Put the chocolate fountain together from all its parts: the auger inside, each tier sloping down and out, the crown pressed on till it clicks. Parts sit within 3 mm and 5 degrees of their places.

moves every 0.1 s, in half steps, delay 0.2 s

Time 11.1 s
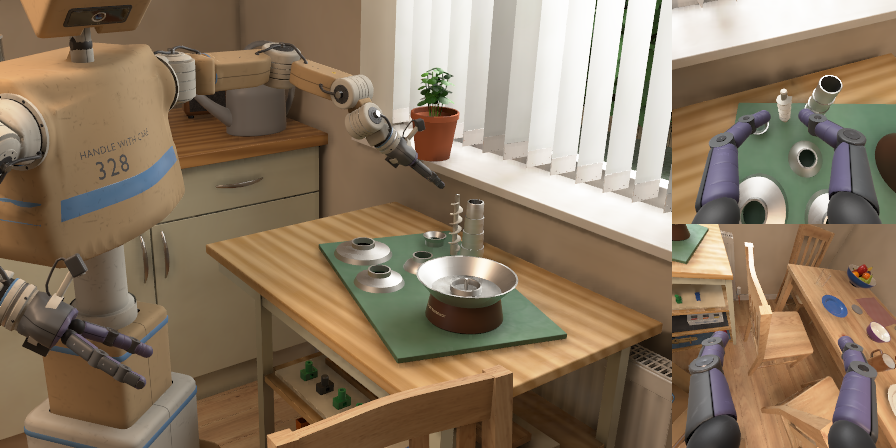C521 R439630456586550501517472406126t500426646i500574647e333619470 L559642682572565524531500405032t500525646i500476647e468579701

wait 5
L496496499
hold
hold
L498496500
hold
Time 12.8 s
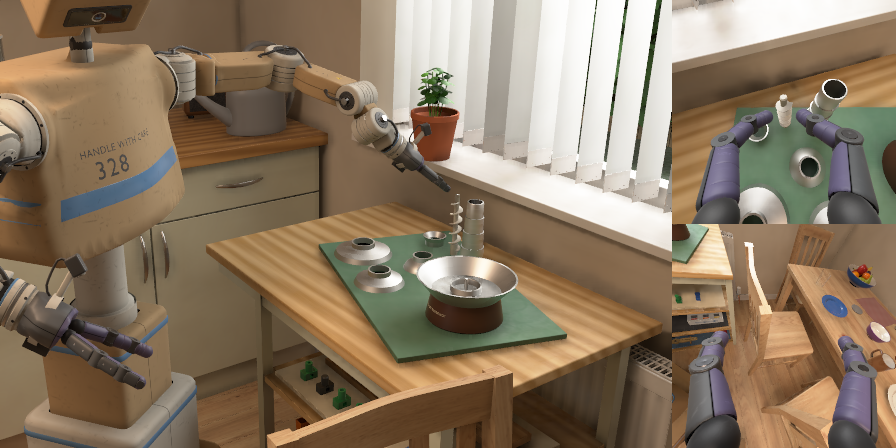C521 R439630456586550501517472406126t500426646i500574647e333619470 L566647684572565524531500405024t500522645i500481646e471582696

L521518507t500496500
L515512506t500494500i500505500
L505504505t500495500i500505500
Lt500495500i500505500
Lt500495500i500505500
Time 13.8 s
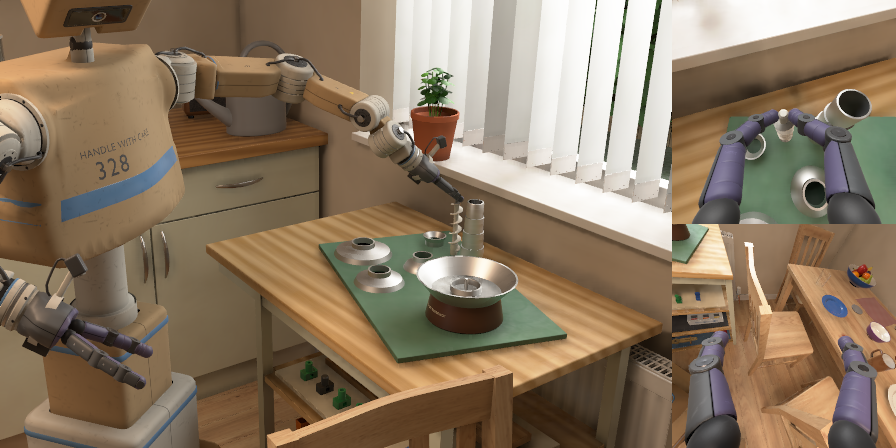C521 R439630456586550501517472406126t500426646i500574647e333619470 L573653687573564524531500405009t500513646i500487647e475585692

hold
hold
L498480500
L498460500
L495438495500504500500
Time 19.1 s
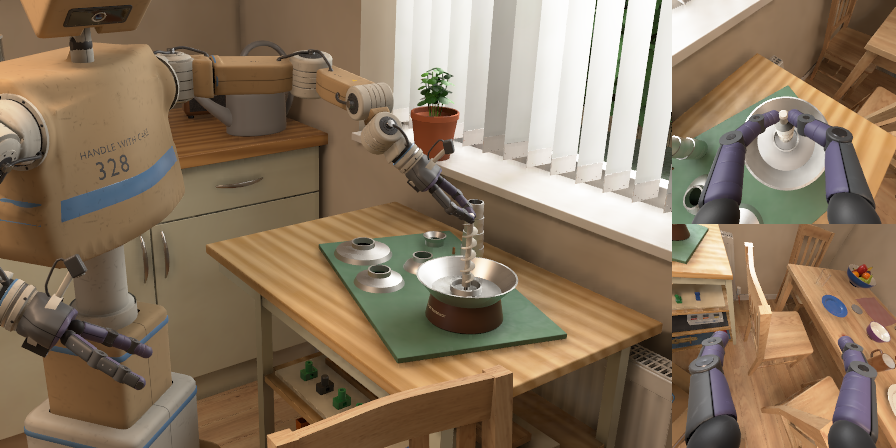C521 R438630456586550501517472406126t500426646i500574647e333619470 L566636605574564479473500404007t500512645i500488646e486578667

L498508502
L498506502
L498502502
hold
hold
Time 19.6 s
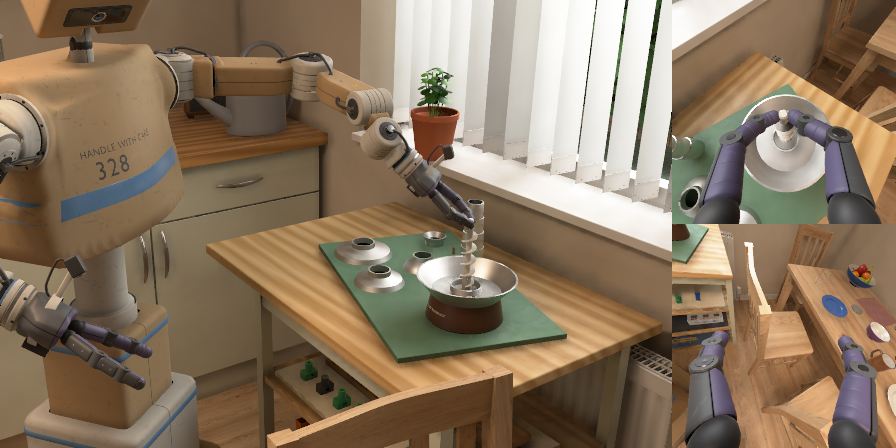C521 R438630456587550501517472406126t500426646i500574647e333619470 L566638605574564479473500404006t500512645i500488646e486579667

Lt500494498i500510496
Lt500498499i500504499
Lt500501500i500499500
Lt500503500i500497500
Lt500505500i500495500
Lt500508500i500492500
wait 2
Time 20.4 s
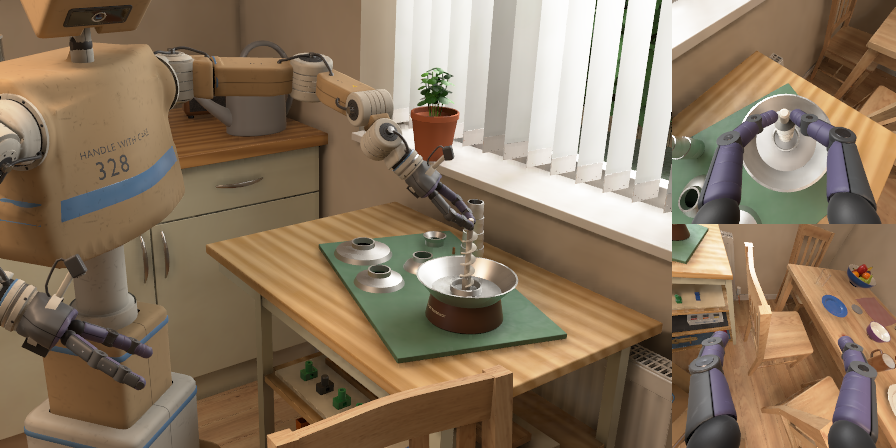C521 R439630456586550501517472406126t500426646i500574647e333619470 L566639605574564479473500404018t500518646i500483646e486579667

hold
hold
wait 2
L484492516500498500500t500513500i500487500
L469488532500494500500
L462486555500490500500t500510500
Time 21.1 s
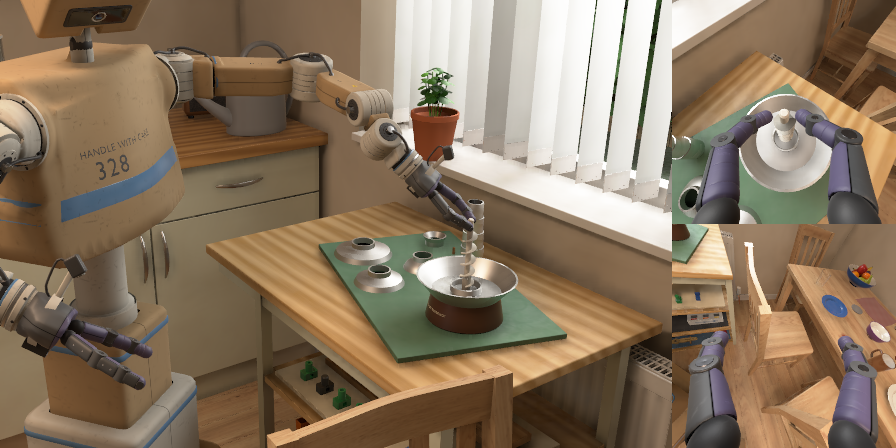C521 R439630456586550501517472406126t500426646i500574647e333619470 L565638606574564480473500404032t500525646i500476646e486579668

L459488575500486500500
L471494591500480502500
L488500599500478502500
L506506600500476500500
L516512597500474500500
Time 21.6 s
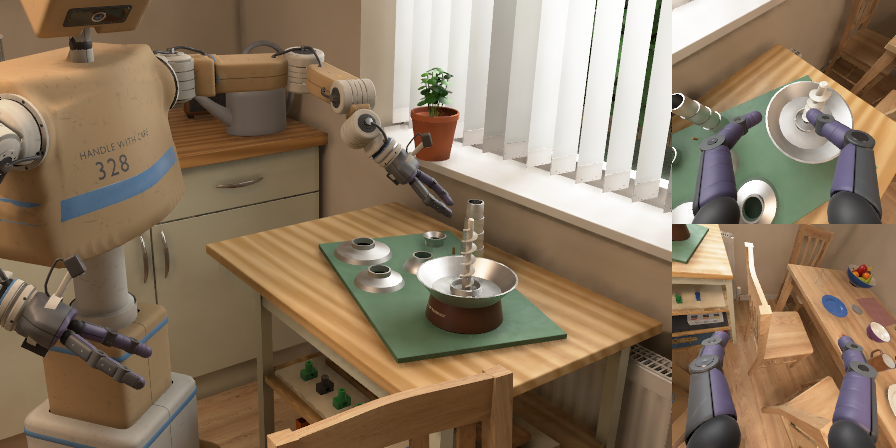C521 R438630456587550501517472406126t500426646i500574647e333619470 L557636626576564490487500401052t500535646i500466646e481578682

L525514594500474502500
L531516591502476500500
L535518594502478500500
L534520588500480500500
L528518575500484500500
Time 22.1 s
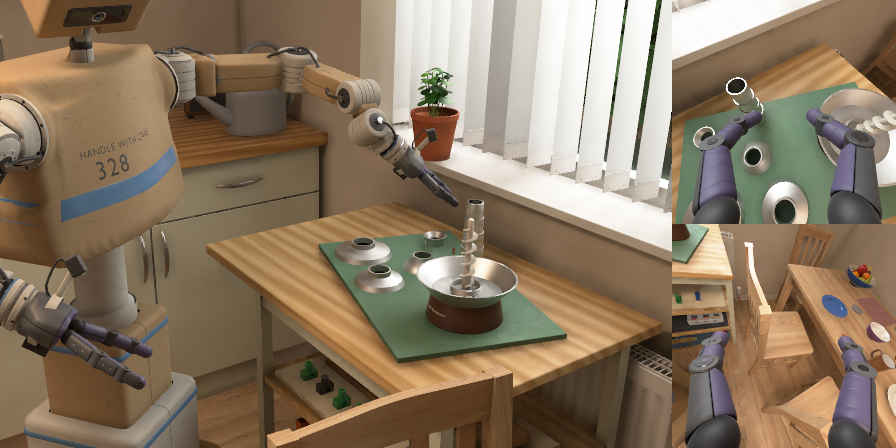C521 R439630456586550501517472406126t500426646i500574647e333619470 L565641652576565507510500400052t500535646i500466646e477580689

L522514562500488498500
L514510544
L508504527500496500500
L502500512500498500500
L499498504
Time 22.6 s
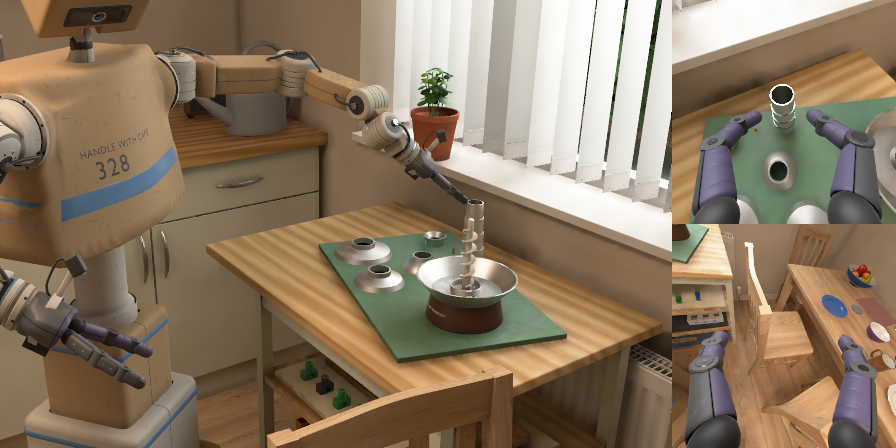C521 R438630456586550501517472406126t500426646i500574647e333619470 L570645667575565514519500402052t500535646i500466646e476582690

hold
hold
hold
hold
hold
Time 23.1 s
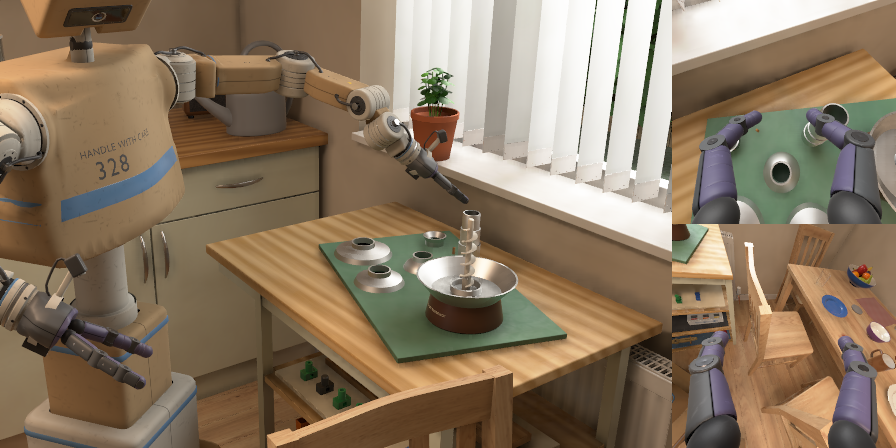C521 R439630456586550501517472406126t500426646i500574647e333619470 L571645667575565515519500402052t500535646i500466646e476582690

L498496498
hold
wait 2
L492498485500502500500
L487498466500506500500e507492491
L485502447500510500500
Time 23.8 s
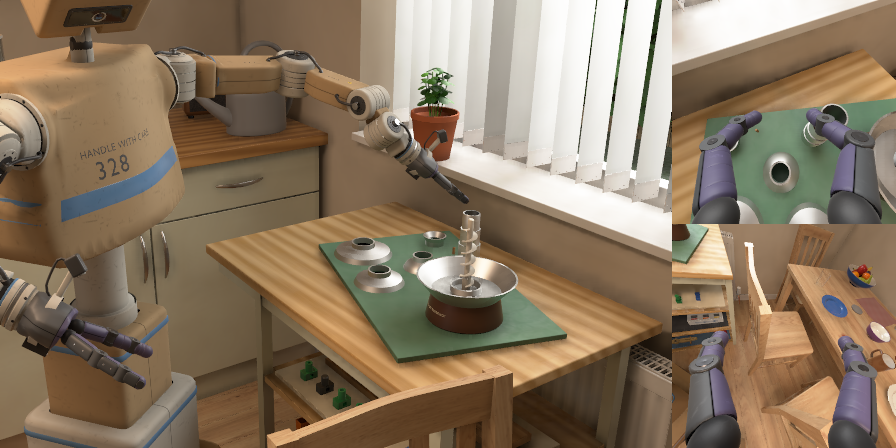C521 R439630456586550501517472406126t500426646i500574647e333619470 L571645666575565515519500402052t500535646i500466646e476582690

L489506438500512502500
L500518445500512502500
L514524460500510502500
L523528477
L525524492t500495500i500505500
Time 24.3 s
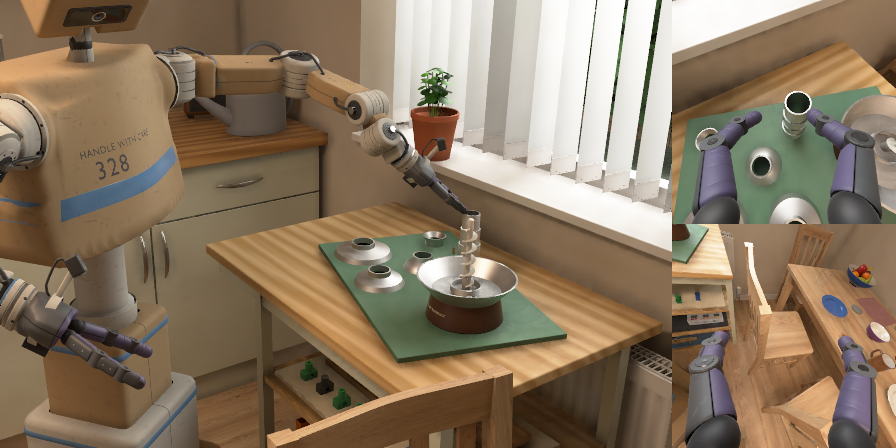C521 R438630456586550501517472406126t500426646i500574647e333619470 L569648653575566508510500401052t500535646i500466646e480582684

L518518499
L514510502t500495500
L506504503t500495500i500505500
Lt500495500i500505500
L498498502t500495500
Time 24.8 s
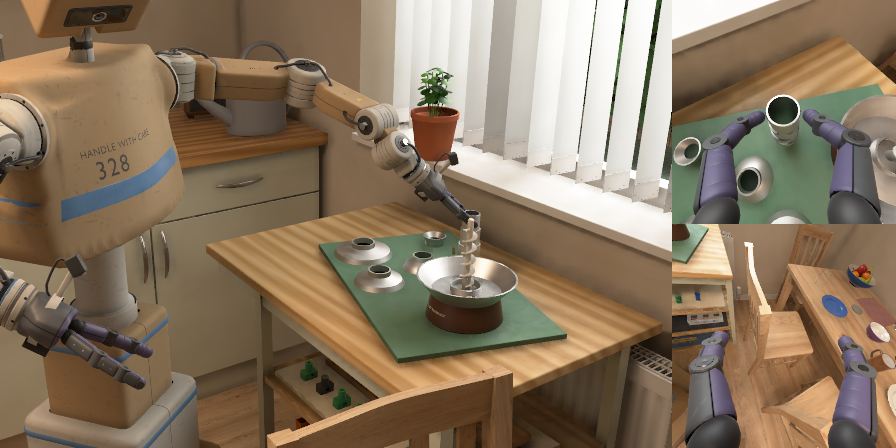C521 R439630456586550500517472406126t500426646i500574647e333619470 L575654650575566507509500400042t500529646i500470646e482585679

Lt500498500i500504500
Lt500494499i500509498
Lt500482493i500526490
Lt500471487i500540480
Lt500469485i500543476
Lt500469486i500544476
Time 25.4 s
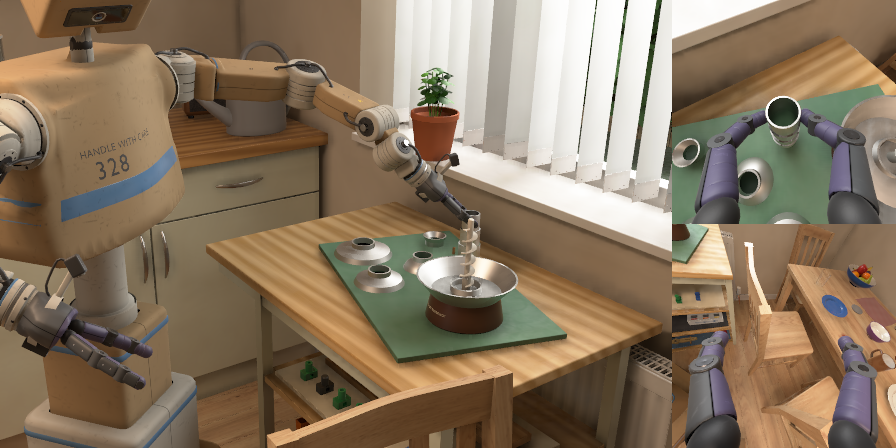C521 R439630456586550501517472406126t500426646i500574647e333619470 L575654650575566507509500400032t500524645i500475646e482585679

Lt500470486
L498494500
L498480498500502500500
L497460493
L493434489500506500500
L494412483500508498500
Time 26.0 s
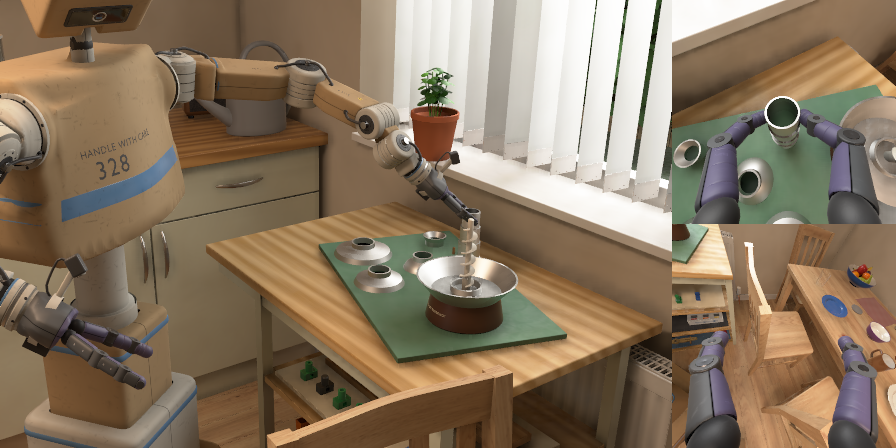C521 R439630456586550501517472406126t500426646i500574647e333619470 L575651650575566506508500400031t500523645i500475646e482584679

L493400477500510500500
L492398473500512500500
L491394466500516500500
L489398462500516500500
L488400454500516502500
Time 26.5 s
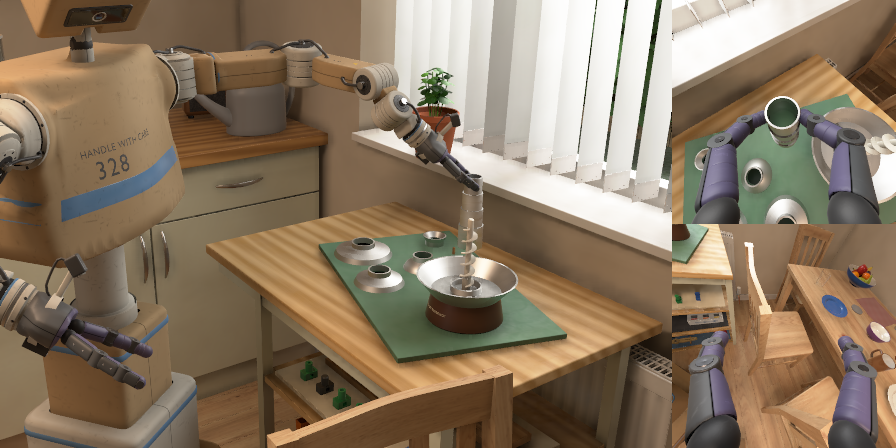C521 R439630456586550501517472406126t500426646i500574647e333619470 L574626643576565498497500400031t500523645i500475646e481572682

L487404448500516502500
L484412439500516500500
L482422429500516500500
L482438417500514500500
L480458412500512500500
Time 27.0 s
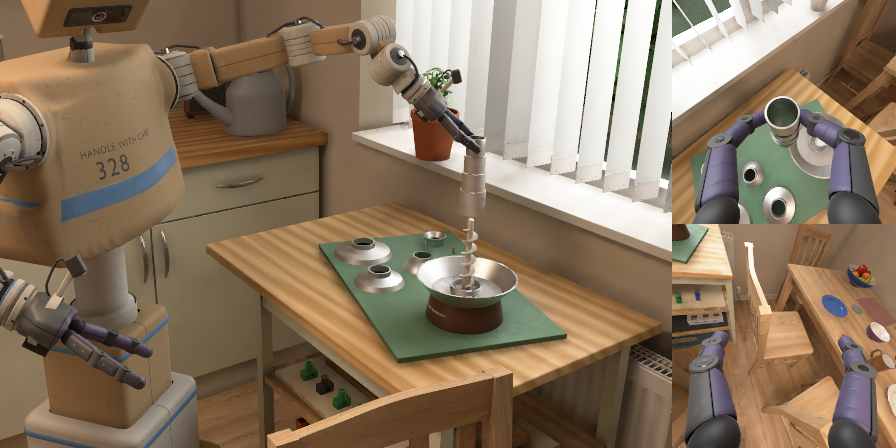C521 R439630456586550500517472406126t500426646i500574647e333619470 L571604629574566488483500401031t500523645i500475646e481563678

L480476416500510500500
L482492431500508500500
L487500450
L492504471500502500500
L496502487500502500500
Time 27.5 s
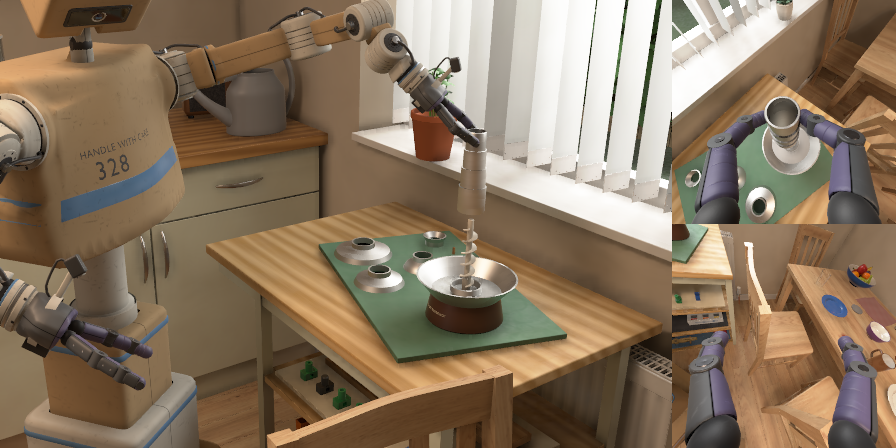C521 R438630456586550501517472406126t500426646i500574647e333619470 L567597607573566481474501403031t500523645i500475646e484557664

hold
hold
hold
hold
hold
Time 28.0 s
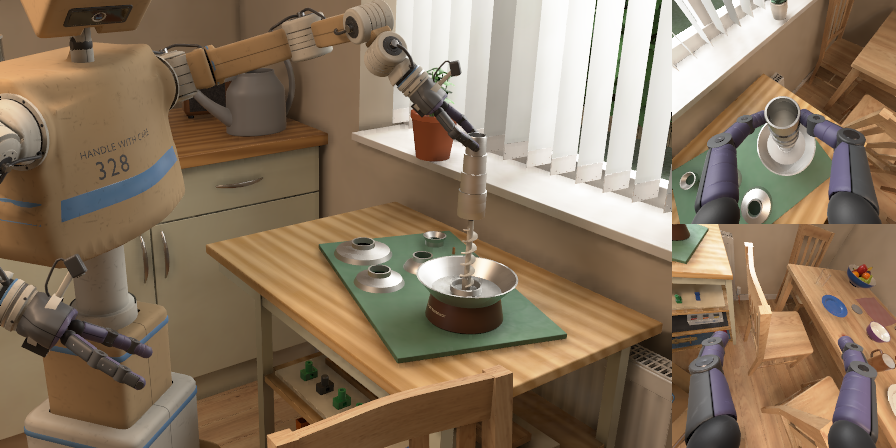C521 R438630456586550501517472406126t500426646i500574647e333619470 L566598604572566480473501404031t500523645i500475646e485557662

hold
L497496506
hold
hold
hold
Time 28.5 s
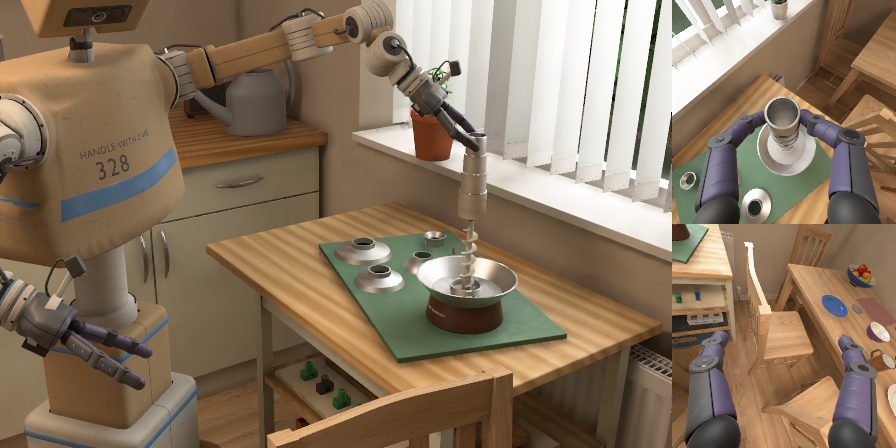C521 R438630456586550501517472406126t500426646i500574647e333619470 L566598605572566480473501404031t500523645i500475646e485557662

L498500502
L498504502
L498508502498500500500
L498508502
L498508502
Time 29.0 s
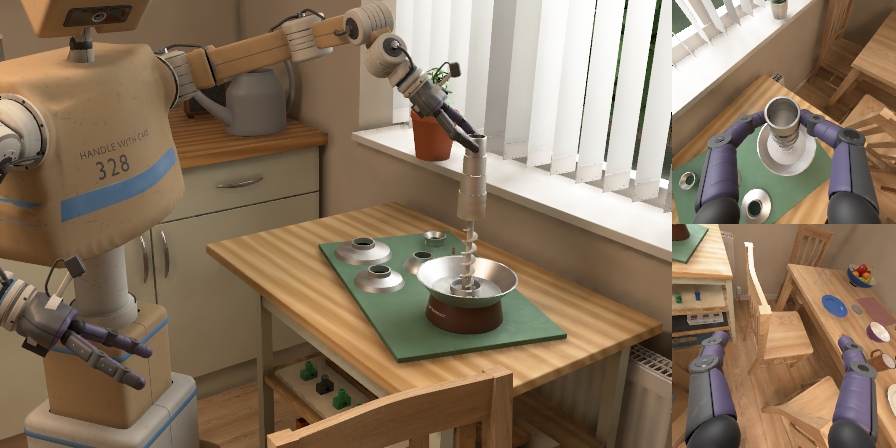C521 R438630456586550501517472406126t500426646i500574647e333619470 L566599605572566480473500404031t500523645i500475646e485558663

L498508502
L498508502
L497508504
L497508504
L497508504
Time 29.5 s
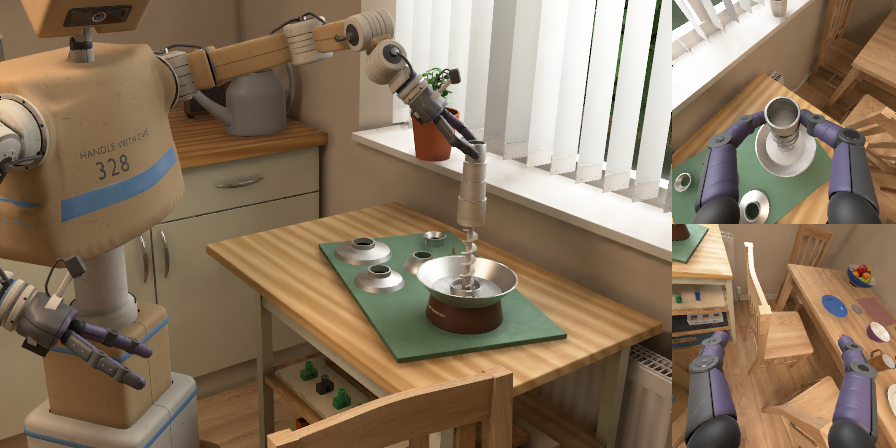C521 R438630456586550501517472406126t500426646i500574647e333619470 L566602604572566480473500404031t500523645i500475646e485559663

L498506502
L498506502
L498508502
L497510504
L497508504
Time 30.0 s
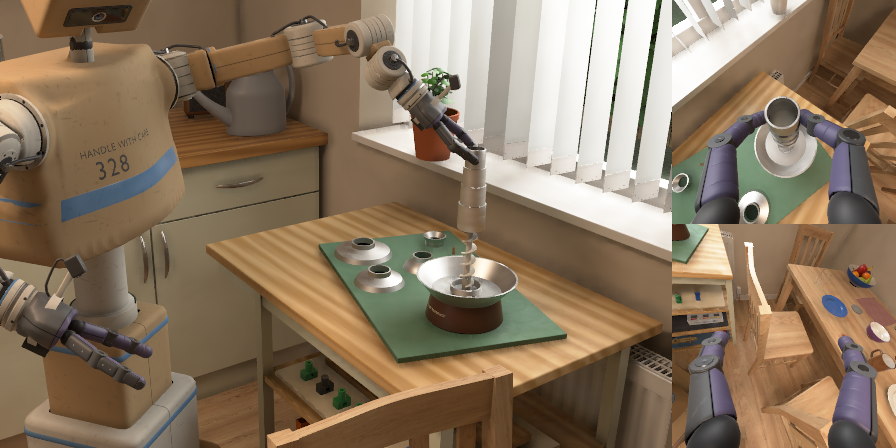C521 R438630456586550501517472406126t500426646i500574647e333619470 L567605605572566480473500404031t500523645i500475646e486561664

L497506504
L498504502
hold
hold
hold
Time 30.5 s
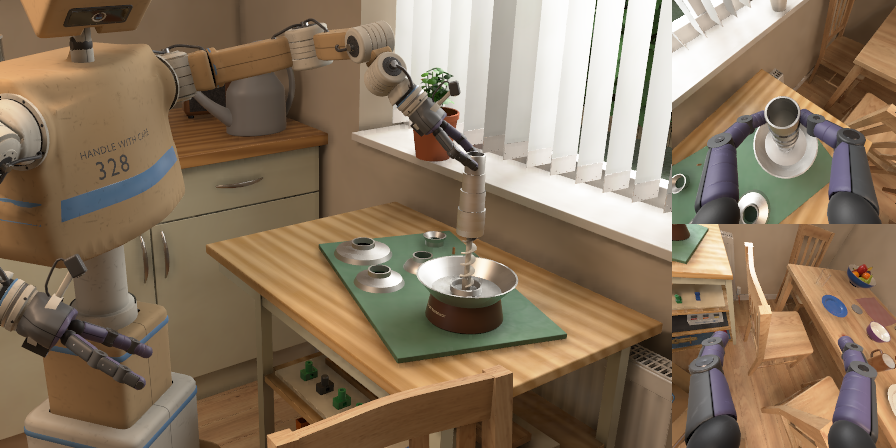C521 R438630456586550501517472406126t500426646i500574647e333619470 L567608605572566480473500404031t500523645i500475646e486563664

L497510504
L497524506
L497532506
L497532504
L498532502500500500500
L497538504
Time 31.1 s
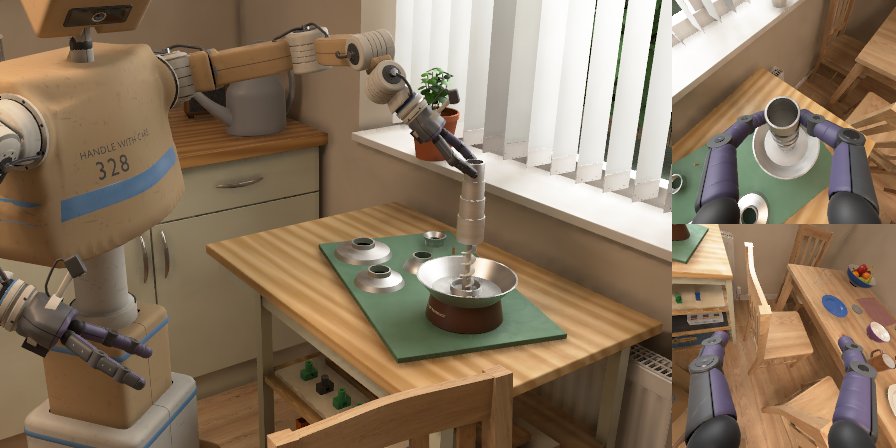C521 R438630456586550501517472406126t500426646i500574647e333619470 L566613605572566480473500404031t500523645i500475646e486566665

L498552502
L497566504
L497566504
L497556504
L498538502
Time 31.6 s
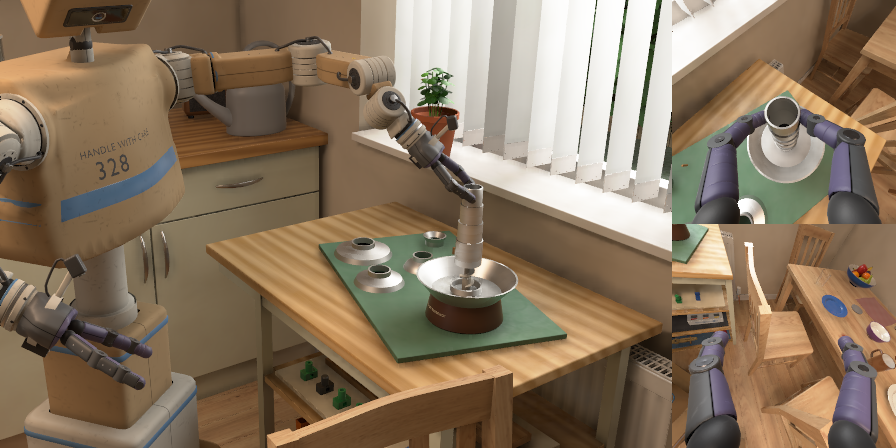C521 R438630456586550501517472406126t500426646i500574647e333619470 L567628605572566480473500404031t500523645i500475646e487574666

L498524502
L496514501
L497512504
L498510502
L498510502
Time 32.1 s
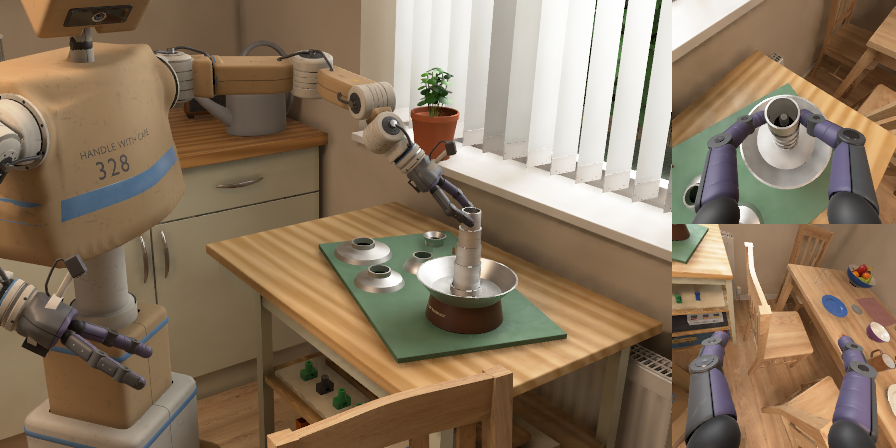C521 R438630456586550501517472406126t500426646i500574647e333619470 L566637605572566480473500404031t500523645i500475646e487578666

L498504502
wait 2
L497500504t500477491i500536484
Lt500492498i500513497
L498498502t500501500i500499500
Lt500503500i500497500
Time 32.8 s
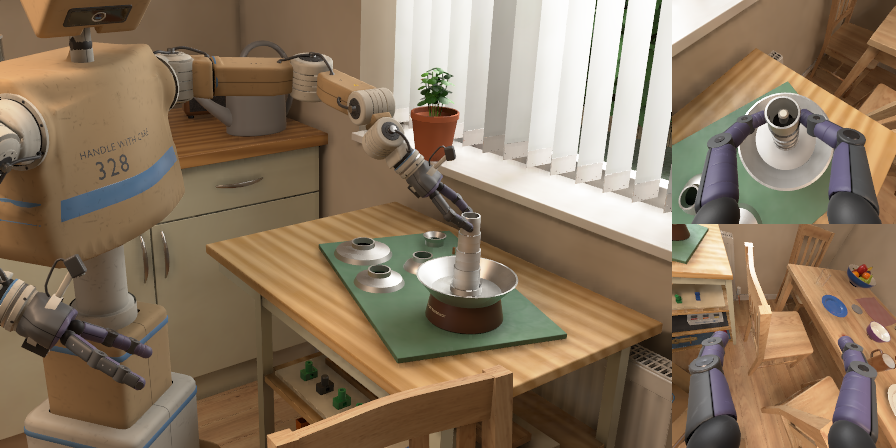C521 R438630456586550501517472406126t500426646i500574647e333619470 L566639605573566480473500404031t500523645i500475646e487579666

Lt500504500i500495500
L499498504t500507500i500494500
Li500496500
hold
hold
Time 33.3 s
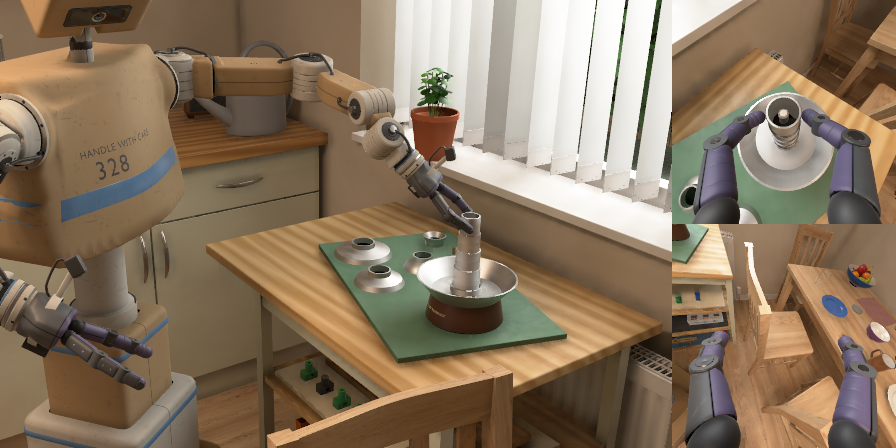C521 R439630456586550501517472406126t500426646i500574647e333619470 L567639605572566480473500404046t500532646i500469646e487579666

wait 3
L479498509500498500500t500512500i500488500
L459500520500496500500
L440508538500490500500t500509500
L428516554500486500500i500496500
L426522564500484502500
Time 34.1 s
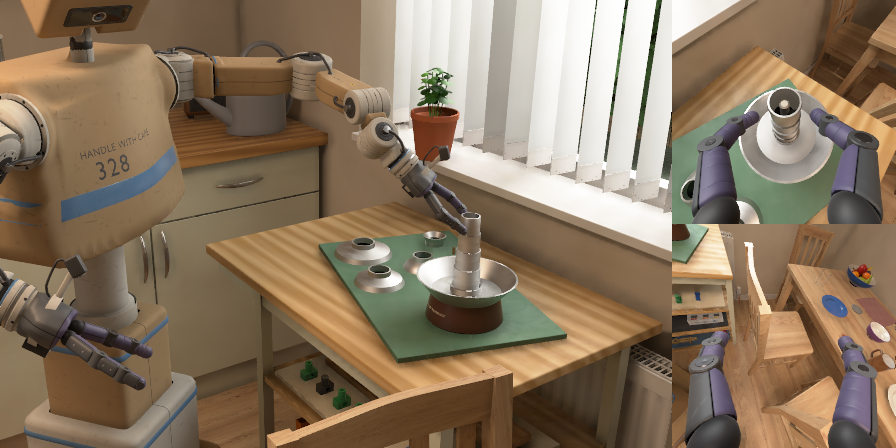C521 R438630456587550501517472406126t500426646i500574647e333619470 L561639608573566482475500403068t500543646i500459646e485579671

L427528572500480502500e484506544
L435530576502478500500
L438532580502476500500
L440534582500474502500
L442536583500474502500
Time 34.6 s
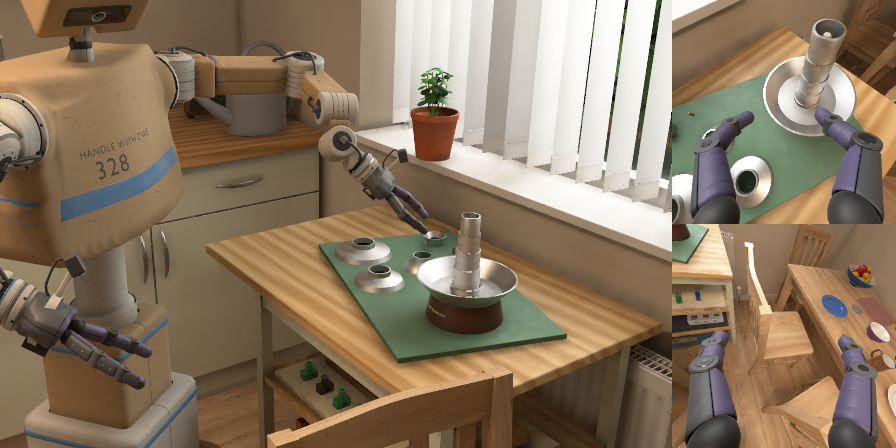C521 R438630456587550501517472406126t500426646i500574647e333619470 L542646626575566494492500400071t500545646i500456646e480582683

L445538585502474502500
L447538585502472500500
L448538583502472500500e494516511
L452540584502474502500e493506509
L451542588502476502500e486506516
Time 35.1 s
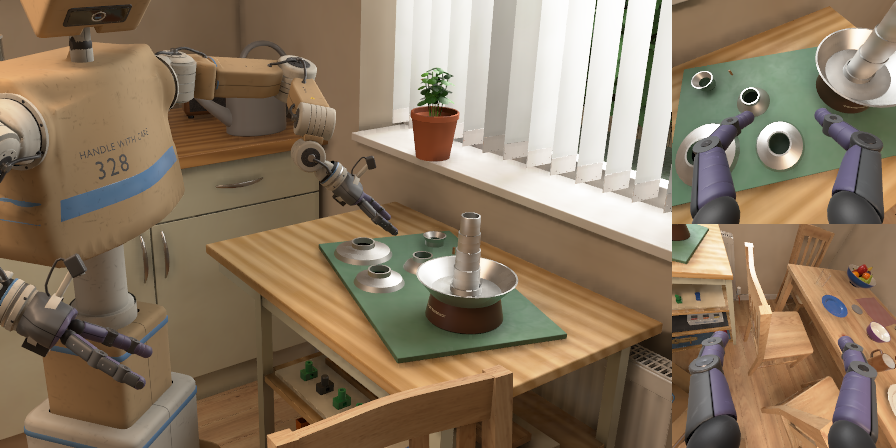C521 R438630456586550501517472406126t500426646i500574647e333619470 L527656647574566511515499401071t500545646i500456646e476586690

L453542588500476500500e478512527
L456540585500478500500e464512541
L456542583502482502500e449502557
L462536569502488500500e447484557
L467528558500490500500e455476546
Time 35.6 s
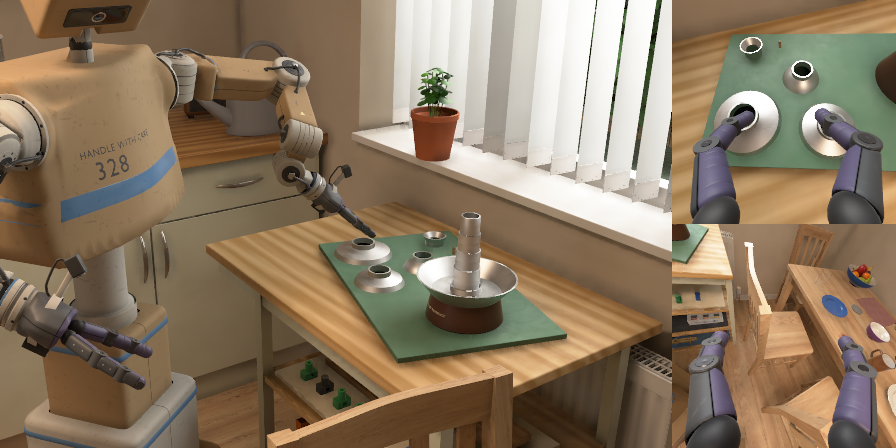C521 R438630456586550501517472406126t500426646i500574647e333619470 L515667670570567526535500406071t500545646i500456646e467588700

L476518539498494500500e469476530
L484510524498498500500
L494500511
hold
hold
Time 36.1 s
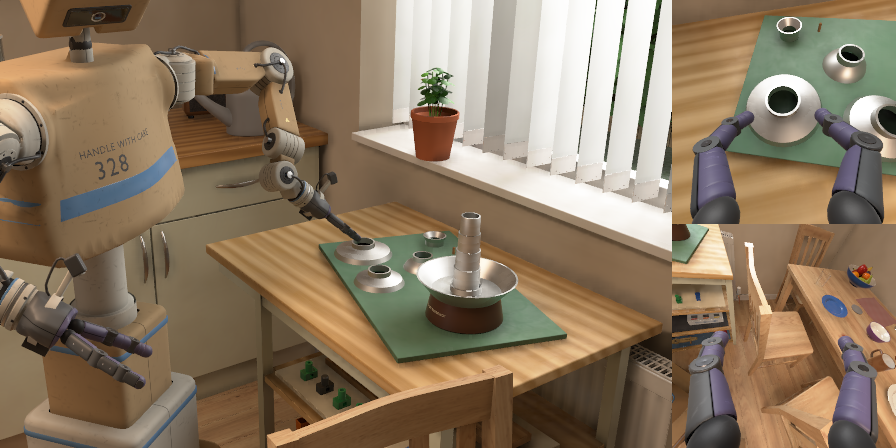C521 R438630456586550501517472406126t500426646i500574647e333619470 L508674683567567532542501409071t500545646i500456646e461583707

hold
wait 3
L498498500
L498498498
hold
hold
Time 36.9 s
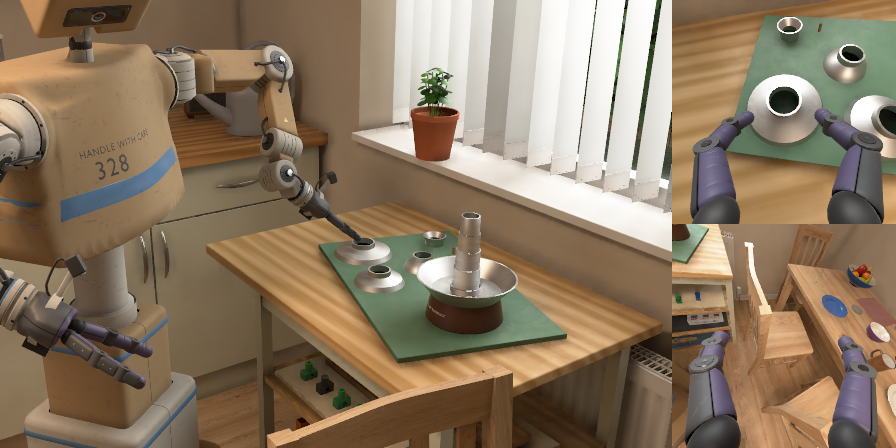C521 R438630456586550501517472406126t500426646i500574647e333619470 L508674682568567531542500409071t500545646i500456646e461583706

hold
L513512510e503506494
L526526516e505514493
L532532517e507518491
L532530515t500495500i500505500e507518491
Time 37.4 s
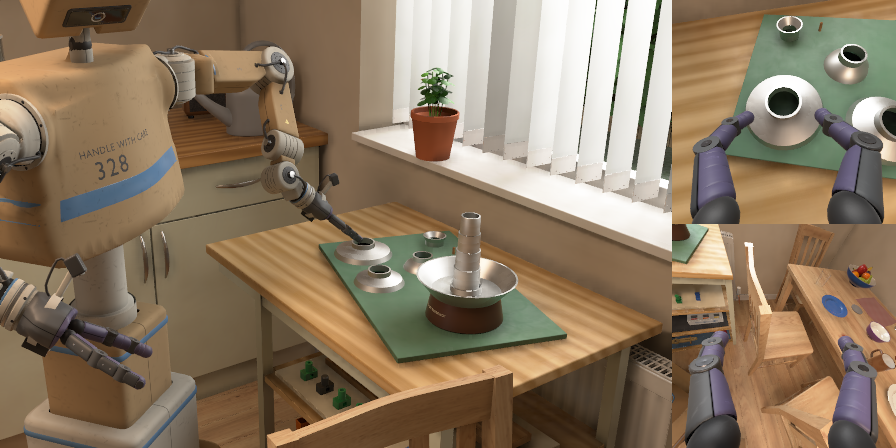C521 R438630456586550501517472406126t500426646i500574647e333619470 L511677684567567531542500409071t500545646i500456646e462584706

L527524512e507516491
L517518510t500495500i500505500e505510495
L509508505t500495500i500505500
Lt500495500i500505500
Lt500495500i500505500
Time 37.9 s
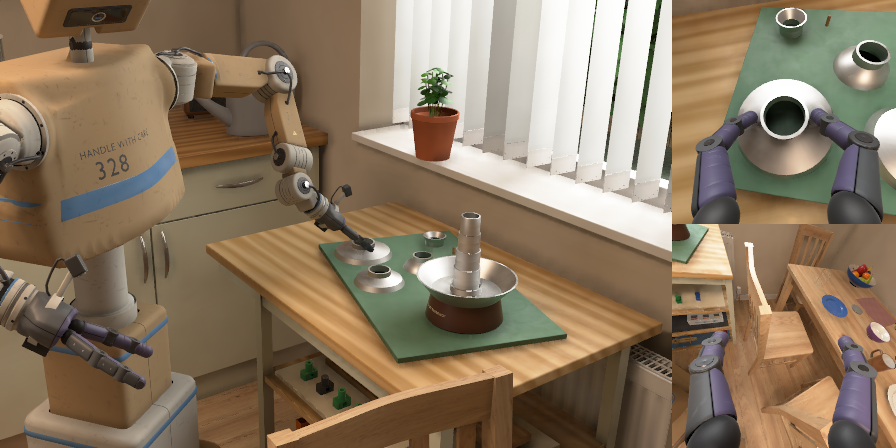C521 R439630456586550501517472406126t500426646i500574647e333619470 L517683687567567531542500409060t500538646i500462646e463588704

Lt500495500i500505500
Lt500501500i500505500
Lt500501500i500505500
Lt500499500i500501500
Lt500485497i500518496
Lt500473492i500535488
Lt500466487i500546479
L498496500t500467488
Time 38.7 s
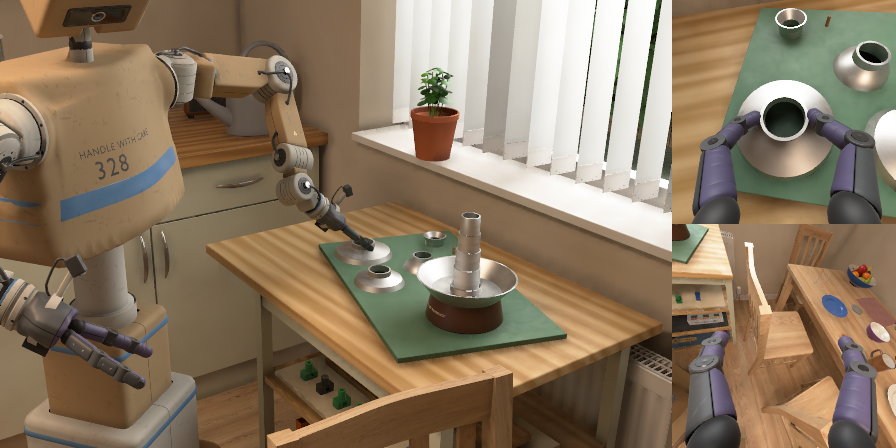C521 R438630456586550501517472406126t500426646i500574647e333619470 L518683687567567531542501409050t500533646i500466646e463588704

L503486490t500467488i500547479
L511470479498502500500e486502510
L519446468500506500500e480500515
L524428459500510500500
L529416452500514500500
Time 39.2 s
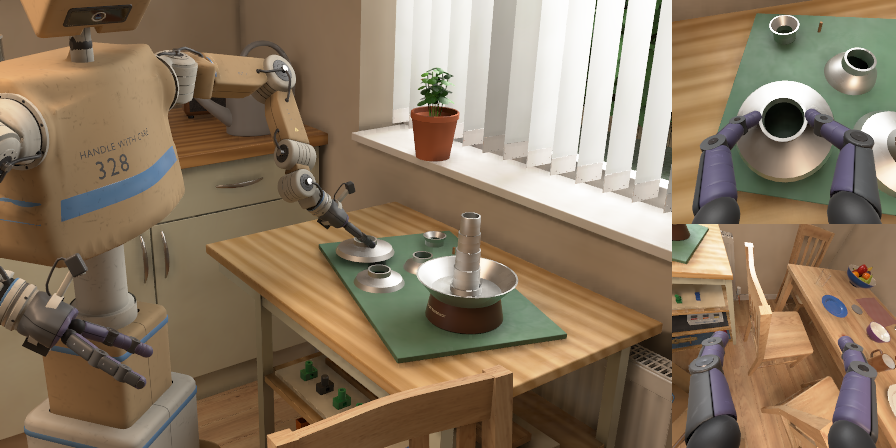C521 R439630456586550500517472406126t500426646i500574647e333619470 L520677682568567530540500408049t500532645i500467646e461588706

L532408448500516500500
L532408448500518500500
L534410444500520500500
L537412441500520500500
L537416441500520500500
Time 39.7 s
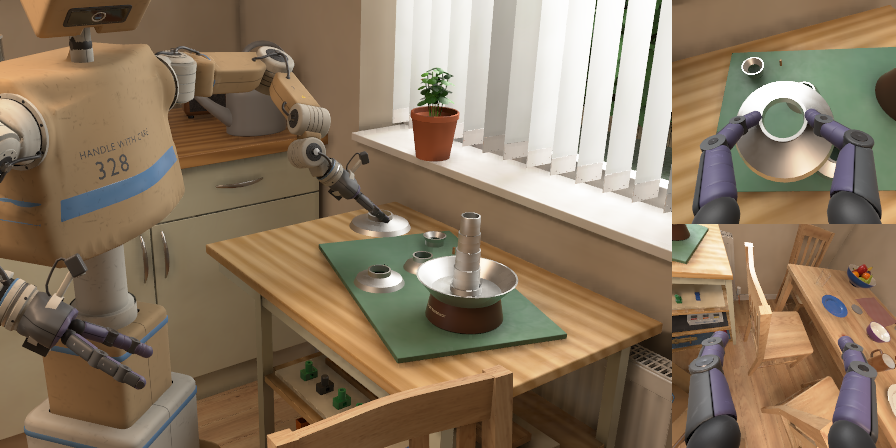C521 R439630456587550500517472406126t500426646i500574647e333619470 L529654668572567518524500403049t500532645i500467646e463582705

L537420437500522500500
L540422433500522500500e531464470
L542430429500522500500
L545434426500522498500
L546444422500522498500
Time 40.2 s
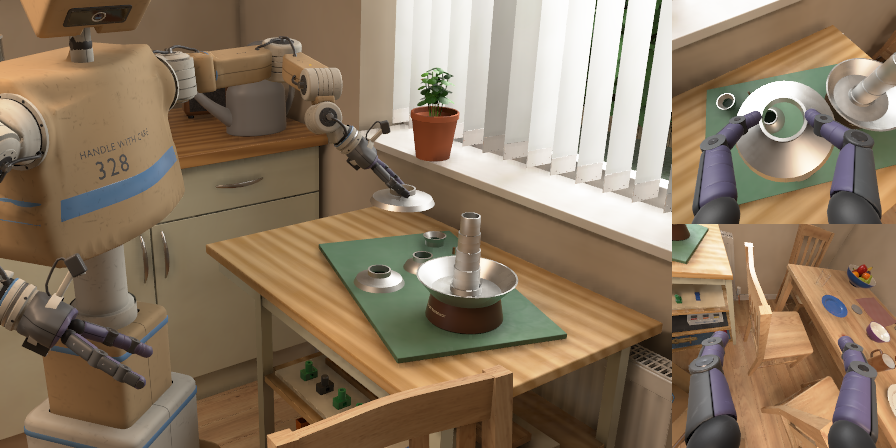C521 R438630456586550500517472406126t500426646i500574647e333619470 L540634650574567503504500400049t500532645i500467646e471573697

L548450416500522500500
L551464414500520500500
L553472411498520498500
L551484412498518498500
L551496414498516500500
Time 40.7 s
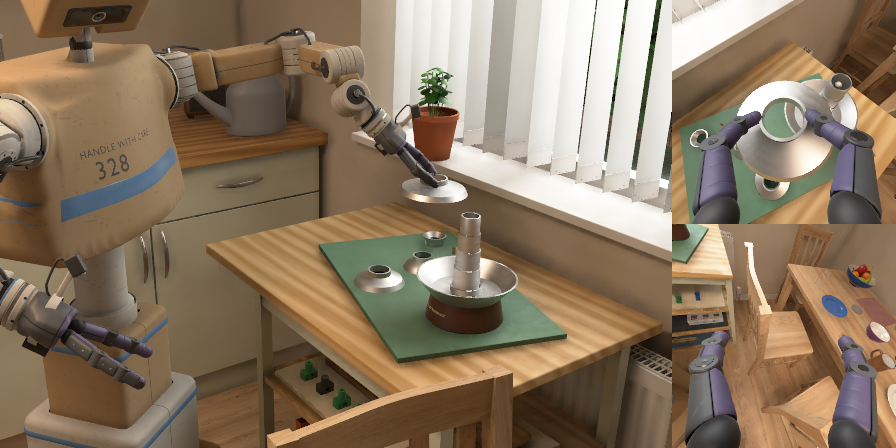C521 R439630456586550500517472406126t500426646i500574647e333619470 L554623627573567489485500401049t500532645i500466646e480569683

L546506420498514500500e526496429
L537510437500510498500
L527508455501506496500
L514506474498504498500
L505502491
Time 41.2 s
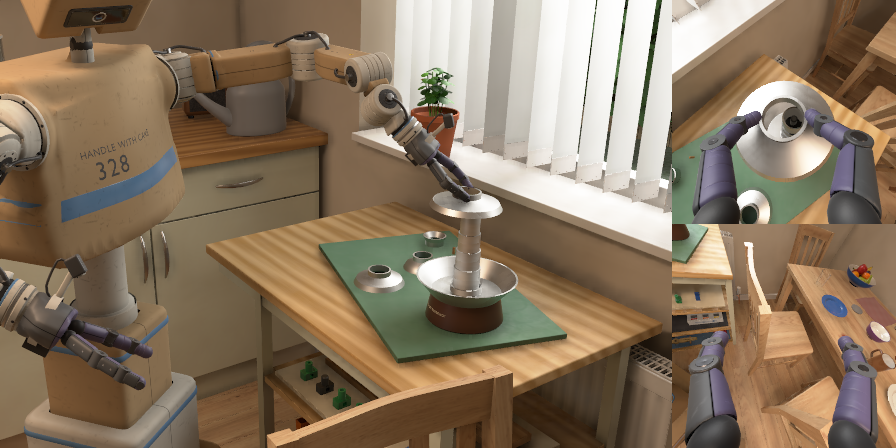C521 R439630456586550500517472406126t500426646i500574647e333619470 L566625607572567481474501403049t500532645i500467646e486569666

hold
hold
hold
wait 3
L497498506
hold
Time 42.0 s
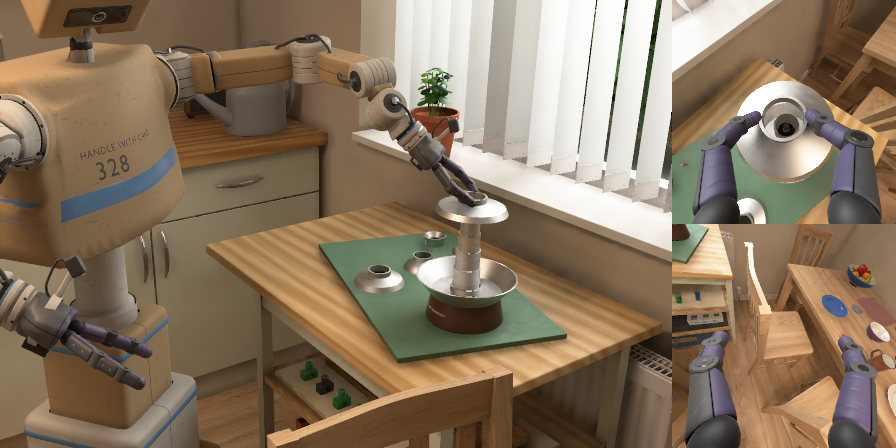C521 R438630456586550501517472406126t500426646i500574647e333619470 L567625606572567480473500404049t500532645i500467646e487569665

hold
hold
L498508498500500498500
L497522493503500496500
L495548495501500496500
L496568499
